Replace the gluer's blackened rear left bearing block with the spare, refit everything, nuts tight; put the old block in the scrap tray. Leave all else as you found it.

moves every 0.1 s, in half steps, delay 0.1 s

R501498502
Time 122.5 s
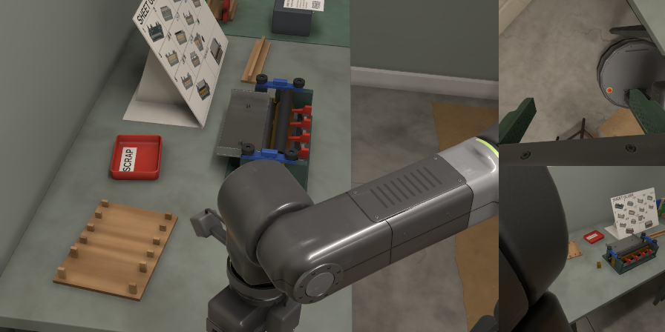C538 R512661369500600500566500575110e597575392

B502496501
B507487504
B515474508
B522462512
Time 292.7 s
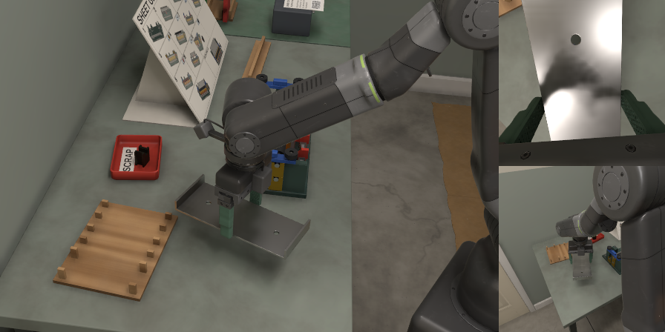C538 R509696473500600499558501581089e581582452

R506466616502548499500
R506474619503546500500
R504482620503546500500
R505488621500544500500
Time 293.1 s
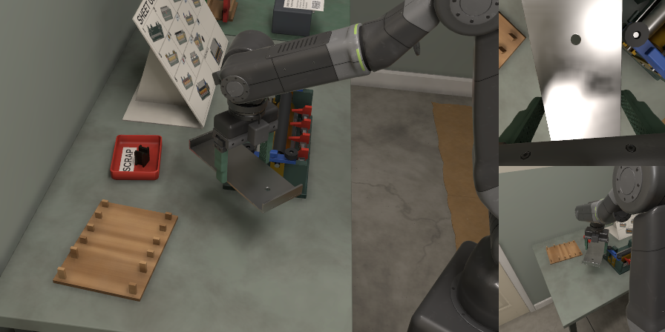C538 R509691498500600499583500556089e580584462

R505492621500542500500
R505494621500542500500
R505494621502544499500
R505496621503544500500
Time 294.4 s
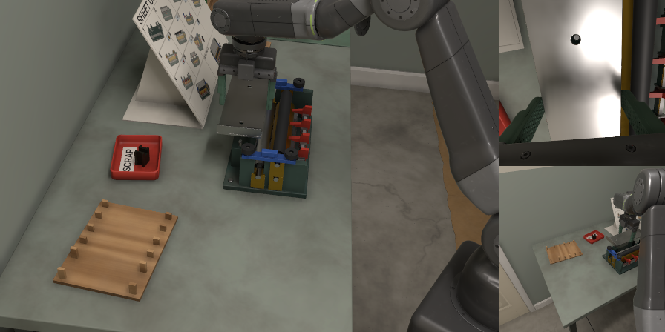C538 R510694549500600500599500489089e569598488

R503506500
R502522499
R502536499
R503540500
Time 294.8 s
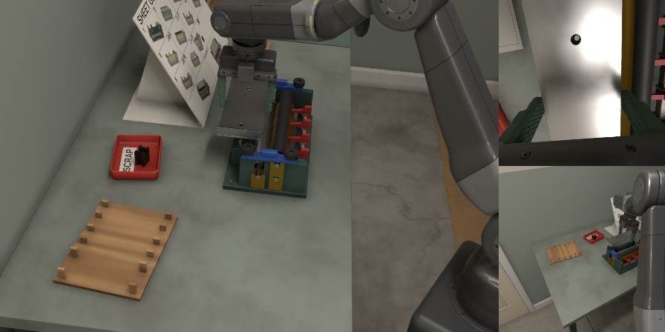C538 R510697550500600500599500489089e568599489

R504536499
R504528499
R502522499
R500518500
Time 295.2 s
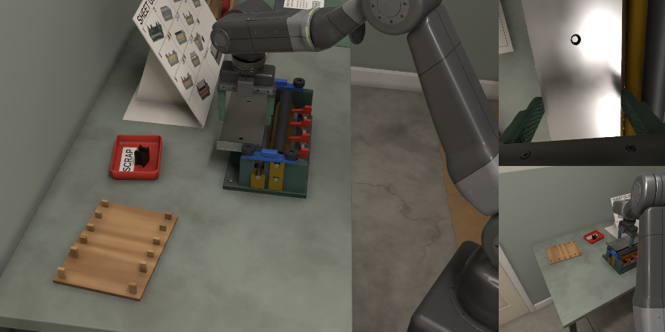C538 R510705549500600500599500489089e566601491

R503514500
hold
hold
hold
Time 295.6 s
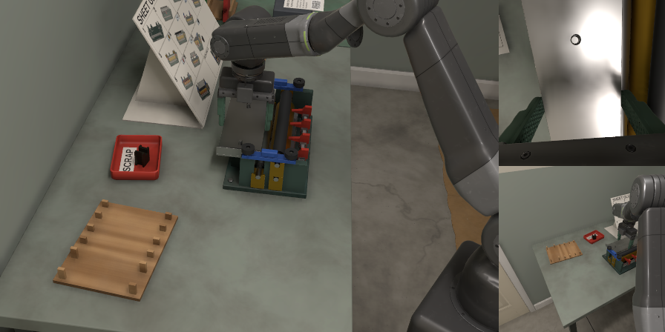C538 R510707549500600500599500489089e565602491

R502500499501500502511
hold
hold
R503500500
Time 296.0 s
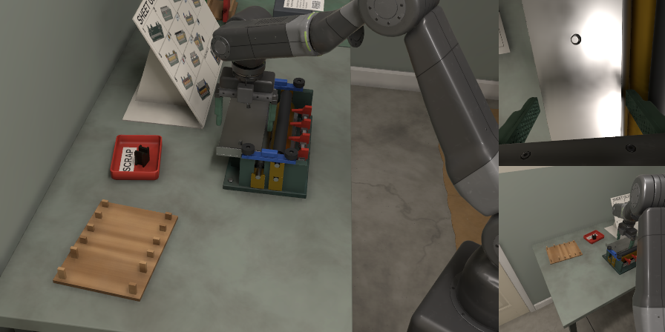C538 R510707549500600500599501489100e565602491

hold
hold
R503478500
R504452499
R505418493
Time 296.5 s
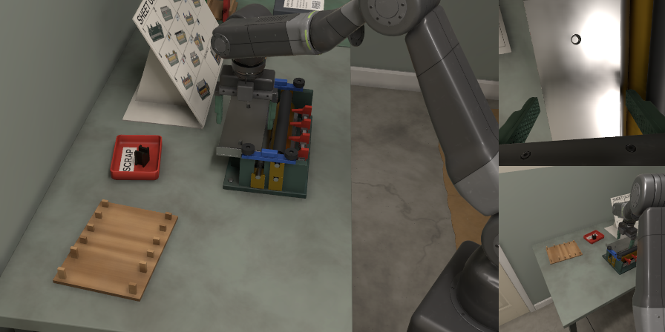C538 R510703549500600500599500489100e567600490

R509400482
R521404455
R532420428
R538434410
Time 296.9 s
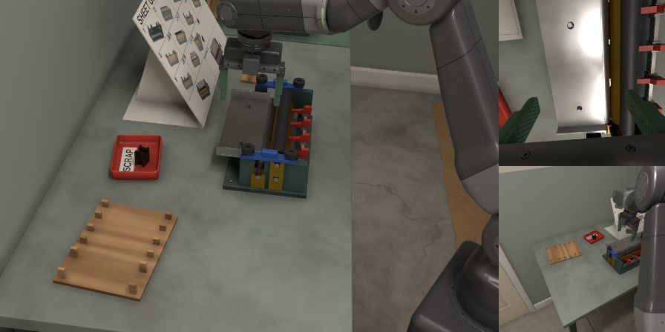C538 R514684541499600500599501489100e576590481

R538444410497500500500
R530458429
R521472452
R512486477
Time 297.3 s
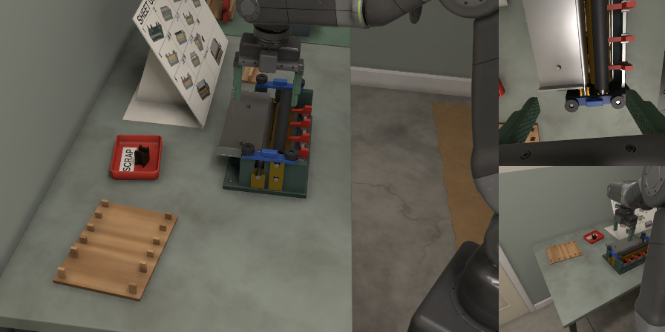C538 R520675525499600500599501489100e587582470

hold
R503498500500500500500
hold
hold
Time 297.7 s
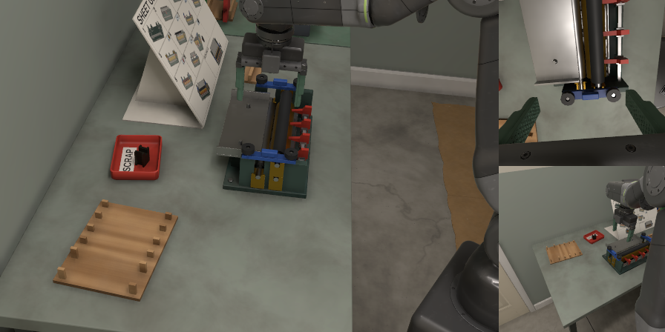C538 R520674525500600500599500489100e587582470

hold
hold
hold
hold
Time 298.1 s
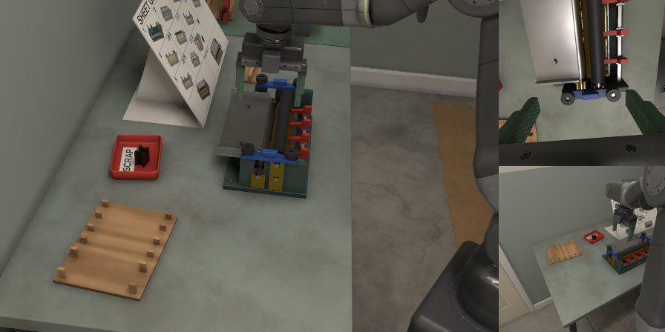C538 R520674524500600500599500489100e587582470

hold
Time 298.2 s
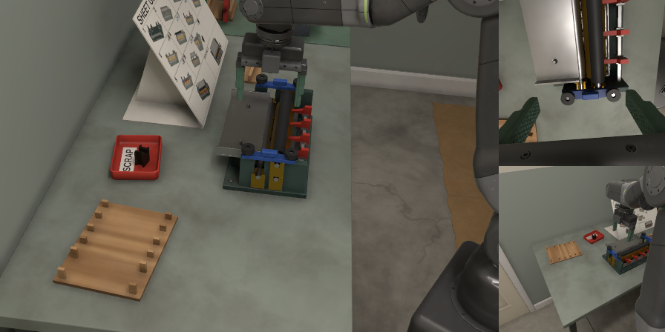C538 R520674524500600500599500489100e587582470

hold
hold
hold
hold
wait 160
done
